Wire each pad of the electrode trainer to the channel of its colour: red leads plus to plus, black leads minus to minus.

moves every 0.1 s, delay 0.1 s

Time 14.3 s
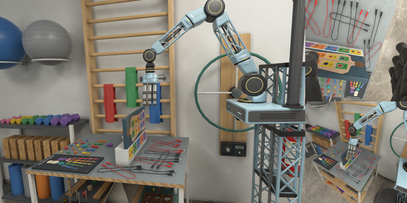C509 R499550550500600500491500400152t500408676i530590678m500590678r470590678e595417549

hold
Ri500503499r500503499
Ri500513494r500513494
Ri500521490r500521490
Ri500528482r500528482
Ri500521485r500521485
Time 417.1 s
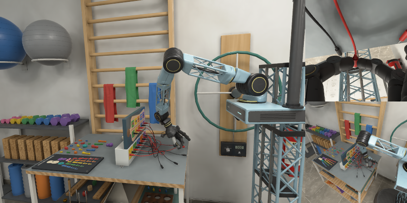C509 R551638585551585487540490591004t500484658i530603672m500511660r470601673e534487526

R496502522499492499500t500507496i500494503m500490494
R497530516499494499500t500508495i500494503m500488493
R497542509499496499500t500509494i500496501m500487492r500498501
R500538503t500508495i500497501m500488493r500498501
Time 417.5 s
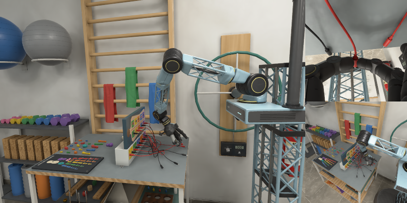C509 R550645592553584490531491594004t500484658i530596676m500511660r470596676e531494531

R500526501t500509495m500487493
R500514501t500510494m500484491
R500512500t500511494m500484490
Rt500507495i500502499m500489493r500507496
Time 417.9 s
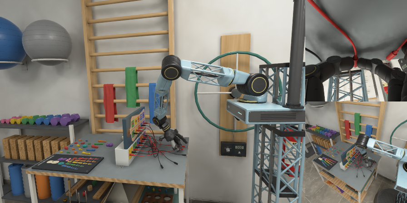C509 R550651592554584493531487594004t500484658i530600674m500511660r470595676e529500530

Rt500501498i500510494m500499497r500517491
Rt500496500i500519488m500506500r500528482
R501504501t500495500i500514491m500507500
Ri500511492m500508501r500514489
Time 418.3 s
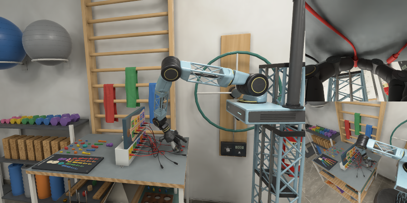C509 R550653592554584493531488594010t500482657i530617663m500515660r470619662e529501531

Ri500510492m500504500
Ri500509492m500501500
hold
Ri500501500
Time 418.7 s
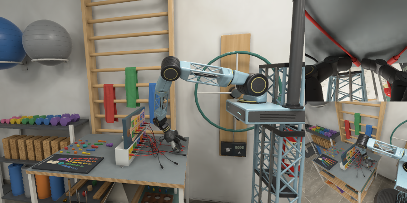C509 R550653592553584491531490595016t500480658i530626656m500519660r470624657e529501533

Ri500498502
hold
hold
R500491500i500501499
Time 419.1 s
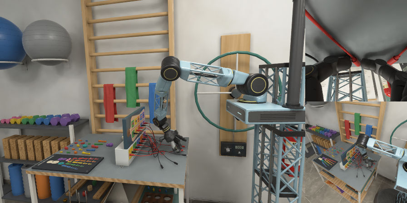C509 R550653592553584491531491595016t500479658i530623659m500519660r470624657e529501533

R500480500501499501500i500503497
R500462500501496502500
R500451499501494502500
R499455498501489503500
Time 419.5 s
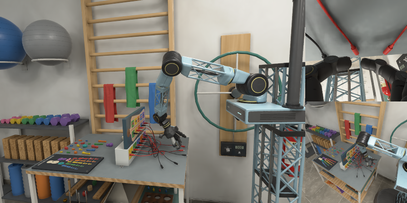C509 R549643592552585493528491596016t500479658i530623659m500518660r470624657e531494531

R499471497501484505500t500501500
R499496497501480506500
R499515498501480507500
R499521498500485505500
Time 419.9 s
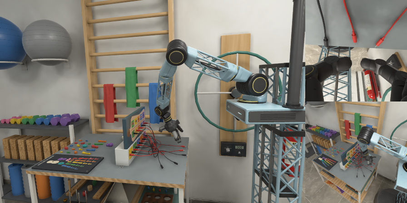C509 R549636591544590507503491600015t500480658i530622659m500518660r470624657e537479523

R499516499500491503500
R499508500500496502500
hold
R500500500
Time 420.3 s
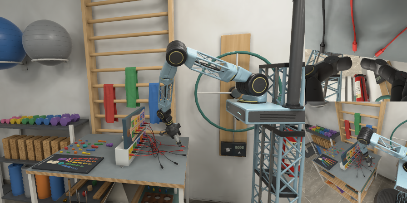C509 R548640591540591510495491599015t500480658i530622659m500518660r470624657e536480524

R501500500500500500500
hold
R500502500501500498500
R501506500501499496500
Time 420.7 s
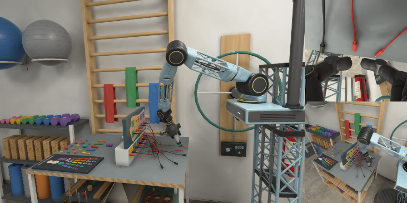C509 R549640591541591511495490599015t500480658i530622659m500518660r470624657e536481523

R501513500501499493500e491529483
R502519501501499492500e489541477
R502523502501499494500e490541479
R501523500501499497500e492532492
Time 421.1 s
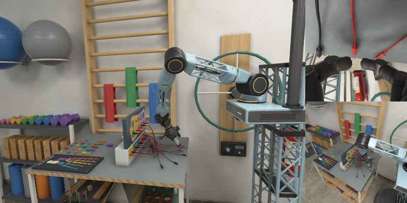C509 R549647591549586512493490599015t500480658i530622659m500518660r470624657e532495516

R501519501
R502515501
R501510501
hold
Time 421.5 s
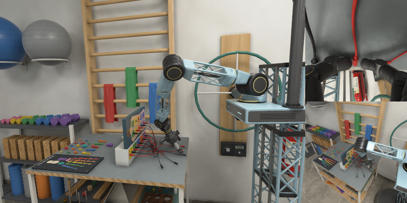C509 R550653592550586513492489599015t500480657i530622659m500518660r470624657e531500516

R500502500t500499501
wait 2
Rt500502501i500502498m500497500
Rt500503501m500495500
hold
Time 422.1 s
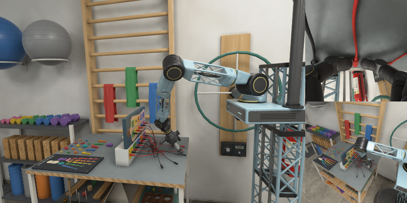C509 R550653592550586513492490599013t500481657i530622659m500517660r470624657e531500517

Rt500503501m500495500
Rt500503501m500495500
Rt500503501m500495500
Rt500499500m500499499
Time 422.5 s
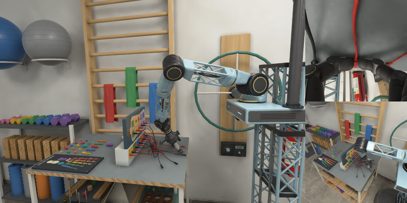C509 R550653591550586513492490599005t500484657i530621660m500513660r470624657e531500517

Rt500500499i500501499m500496497r500498502
R501500501t500501499i500496503r500493506
R501496500i500494505m500495498r500491508
R501491500t500502499i500493505r500491507
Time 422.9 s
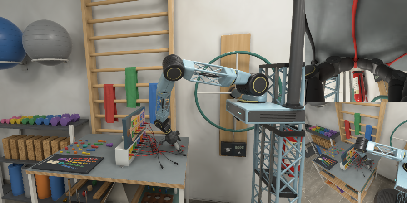C509 R550653592550586513492489599005t500484657i530620661m500512660r470623659e531500517

R500488499i500495504r500493505
R500490500t500502500i500498501m500497499
Ri500503498r500503498
Ri500505496
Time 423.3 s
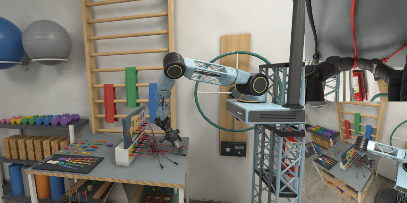C509 R550650592550586513492489599005t500483658i530610669m500511660r470608670e532497516

Rt500502499m500498499r500508494
Ri500505496
R500499500m500496498
R502495500500500498500t500505497i500504497m500493496
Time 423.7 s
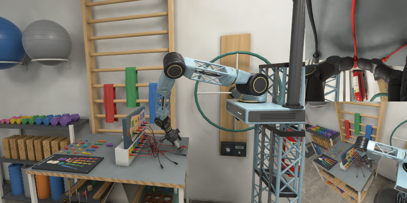C509 R550650592550586513492489599005t500483658i530612668m500511660r470613667e532497516

R506489499500501496500t500508495i500502499m500488493r500501499
R511479498501501492500i500499501r500499501
R515471497501502489500i500497502m500487493r500498502e504504477
R516465495501504489500t500509495m500486492r500498501e505507473
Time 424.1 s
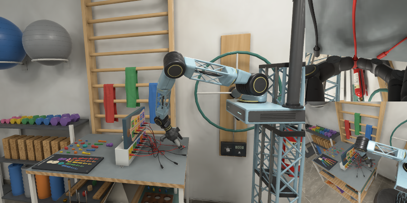C509 R552645591554583513493489599004t500484658i530613667m500511660r470611668e532496513

R516463493500507490500t500511494i500497502m500483490e505502480
R513461492500510492500i500497502
R512461491500512493500t500512493i500498501m500482489r500503498
R510464491499513494500i500499500m500481488r500506496
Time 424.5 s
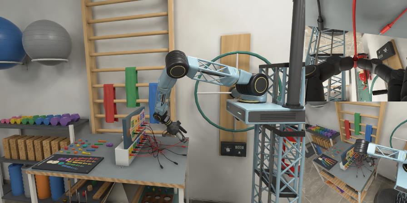C509 R559628588566575507502489599004t500484658i530609670m500511660r470604673e535493505

R508469491499512495500t500513492m500480487
R506478494499509496500i500499501r500506496
R504486496499505497500t500514491i500496502m500479486
R502493498m500478486
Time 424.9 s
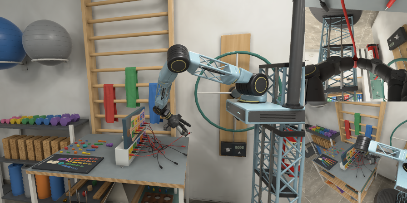C509 R562618585570571497515489598004t500484658i530608670m500511660r470607671e536489506

R501498500500501499500t500512493i500498501m500482489r500500499
R500500500t500509495i500495503m500487493r500498501
Ri500494503m500487492
Ri500495502
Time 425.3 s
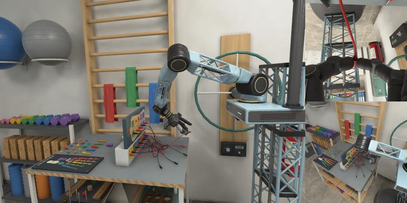C509 R562616584571570496517489598004t500484658i530603673m500511660r470605672e537488507

R501500500i500497501
Ri500497501
R498498498500504500500
R494495496501509501500
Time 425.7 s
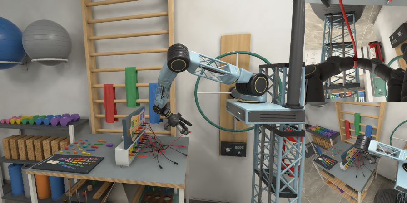C509 R562616584571570495517489598004t500484659i530597675m500511660r470603673e537488507

R489491492502518502500
R484488488504526502500e499493515
R481485486504532502500t500510494i500499501m500485491e499492516
R479483484505534502500t500512493m500483489
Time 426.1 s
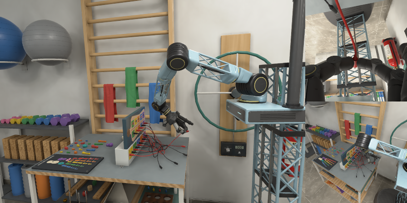C509 R556612579565573476548485586004t500484659i530596676m500511660r470603673e536485512

R479483484505535501500t500513491m500480487
R479483484505535500500t500515490i500499500m500478485
R478484484504535500500t500516489m500475483
R477484484504535500500t500518488m500473481e505487506
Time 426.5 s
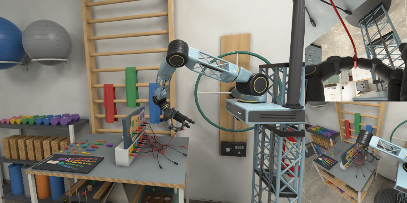C509 R547605572548576455582480553004t500484659i530594676m500511660r470603673e538480517

R476485487504535499500e504489504
R474487489504535498500e504490502
R471489492504535497500e504490503
R470490494504535497500e504492501
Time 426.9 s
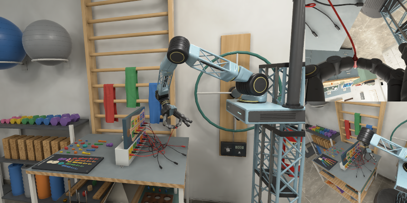C509 R536600567525578443597475508004t500484659i530595676m500511660r470603673e539476517

R469490495503535497500e505491498
R470490494503534497500
R470490495502534496500
R469490494502534496500
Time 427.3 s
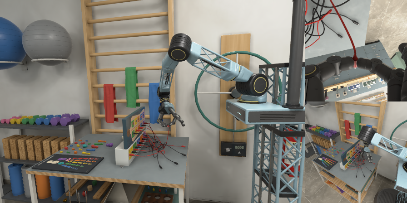C509 R523596565501580440588471462004t500484659i530595676m500511660r470603673e542472516

R469492495501535495500e507490488
R468492496501534495500e508492485
R467494499500534496500e507493486
R467496501499534496500e507494486
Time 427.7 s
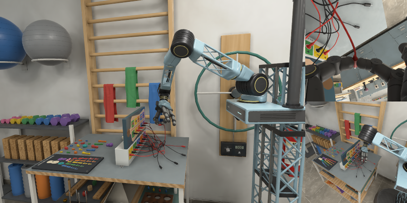C509 R510593564480582446558466427004t500484659i530595676m500511660r470603673e544469510

R467498503499534496500
R466499503498534496500
R465499503498533496500
R465499504498532496500e506499484
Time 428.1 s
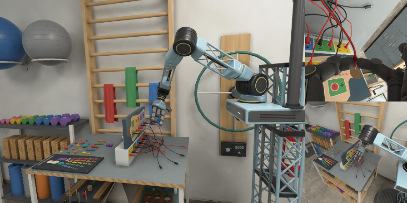C509 R498593565464582456522461410004t500484659i530595676m500511660r470603673e546467507

R465501504498526497500e503503486
R467503505498520499500e499507491
R473505504499512500500
R481504504500506500500
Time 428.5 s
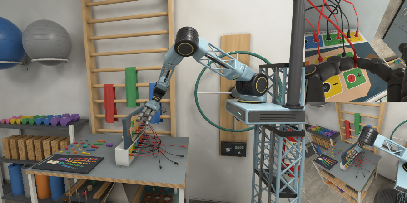C509 R483594568454582467489458410004t500484659i530595676m500511660r470603673e547469502

R490502502
Ri500499500m500475483
R500500500t500514490i500497501m500480487r500503498
Rt500511492i500495502m500485491r500502499
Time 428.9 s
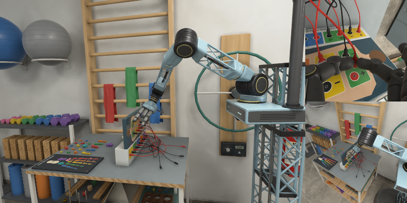C509 R480594568454583468487458410004t500484659i530594676m500511660r470603673e546470502

Rt500509494i500498501m500488493r500503498
Ri500500501r500504497
Ri500502499r500504497
hold
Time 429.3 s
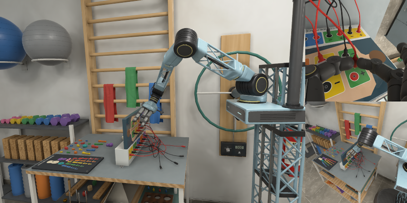C509 R480594568453583468487458410004t500484659i530592677m500511661r470601674e546470502

hold
hold
Ri500502500r500507496
hold
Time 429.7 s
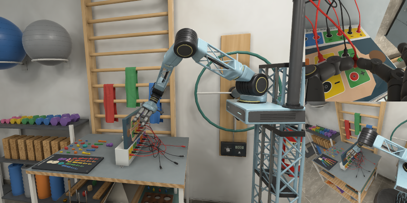C509 R480594568453583468487458410004t500484659i530593677m500511661r470601674e546470502

hold
hold
R495495504500499500500
R491491507500498500500
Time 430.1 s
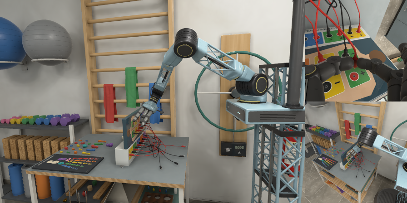C509 R480594569453583468488458410004t500484659i530595677m500511661r470606671e546470503

R489492507
R490496504500499501500
R492500502
R494501501
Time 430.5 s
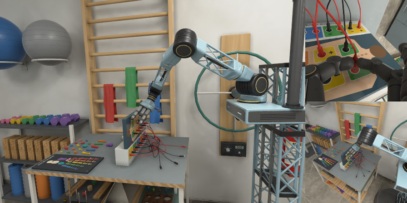C509 R476592571454582467490458410004t500484659i530595677m500511661r470607671e545470505

hold
hold
hold
hold
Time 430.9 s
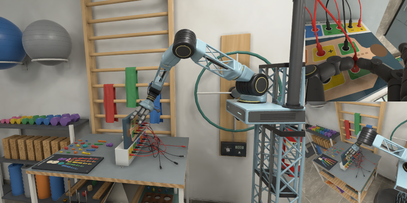C509 R475592571453582467490458410004t500484659i530595677m500511661r470607671e545471505

R497500499501501499500
R495501499
R494501499
R496501501
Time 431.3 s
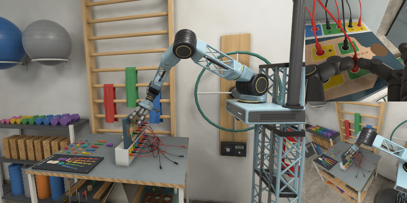C509 R474592570454583468489459409004t500484659i530595677m500511661r470607671e545471504

hold
Rt500510493m500486492
Rt500512492m500483490
Rt500514491m500481488
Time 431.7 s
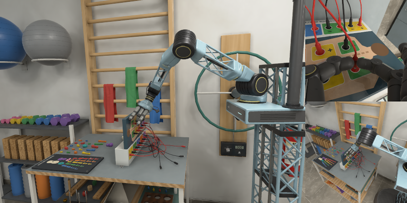C509 R473592571454583468489459410004t500484658i530595677m500511661r470607671e545471505

R499499500t500515490m500478486
Rt500517489m500476484
Rt500518487m500473481
R498500500
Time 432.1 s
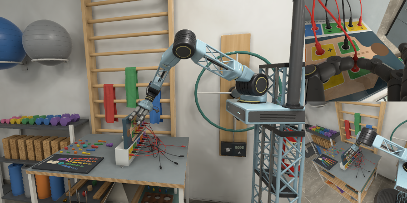C509 R473592571454583468489459410004t500484659i530595677m500511661r470607671e545471504

hold
hold
R498499500
R498499499500498501500
R497498498500497501500
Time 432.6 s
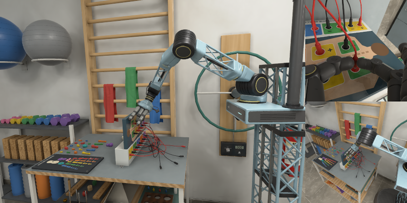C509 R473592571454583468489459409004t500484659i530595677m500511661r470607671e545471505

R497498497500497501500
R497498496500498501500
R496499497500498501500
R495500498
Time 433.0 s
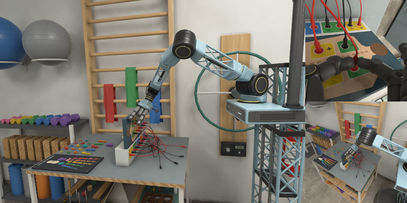C509 R473592570454583467491459409004t500484658i530595677m500511662r470607671e545471505

R494500498
R495500498
hold
R496500498t500517489m500472478
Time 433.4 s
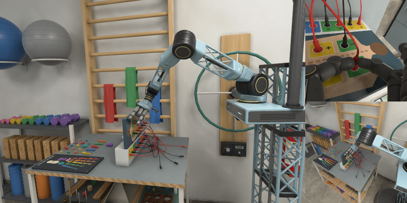C509 R472592570454582467492459409004t500485657i530595677m500512662r470607671e544472506

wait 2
R495500498t500518488m500469475
R493500498t500519488m500468474
R495500498
R497500498t500515491m500474481r500502499
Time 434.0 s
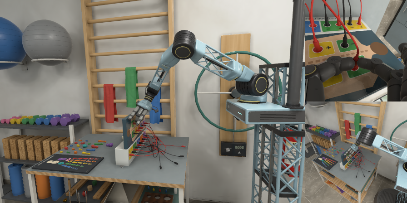C509 R471592570454582467492459409004t500485657i530595677m500512662r470607671e544472506

Rt500505497m500490494r500501500
Rt500499500m500500501
Rm500501500r500499500
Rt500499500
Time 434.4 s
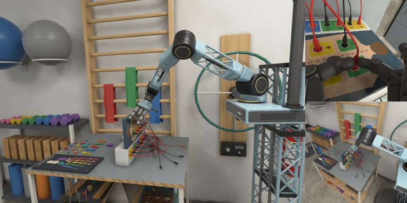C509 R471592570454582467493459409004t500484657i530595677m500512662r470607671e544472506

Rt500498500m500502500
Rt500496500m500504500r500502499
Rt500494500i500510495m500507499r500509494
Rt500494500i500517491m500505498r500519486
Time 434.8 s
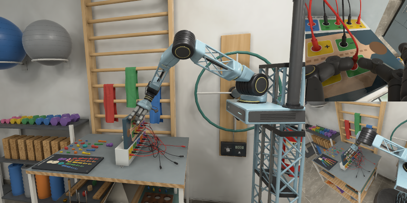C509 R471592570454582466494459409009t500482657i530595677m500514662r470605672e544472506

Rt500497500i500522486r500515489
R501500499500501500500t500501501i500519487m500500499r500517485e500502495
R509503497500502503500i500514489r500507494
R515507495500503505500i500509493
